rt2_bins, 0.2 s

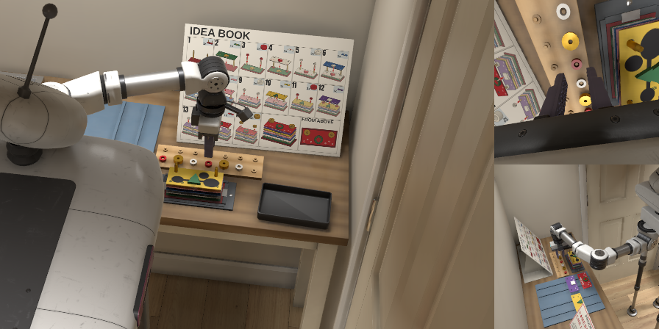R 730 -243 73, 0 -1 -100, -100 1 0, 28. Base. Camera -738 -356 1434, 72 1 -69, 8 -99 7

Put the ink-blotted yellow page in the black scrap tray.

0 112 132 153 128 128 128 102 128 128 128
